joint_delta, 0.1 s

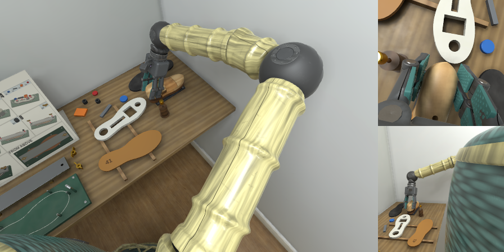R joints 107 29 62 87 -47 -70 -92, 768 -34 71, -30 30 -91, 71 71 0, 49. Torso joints 605. Base. Camera 179 -310 755, 53 13 -84, 12 -99 -7

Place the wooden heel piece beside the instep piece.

R493500498499499508494485 B500500500
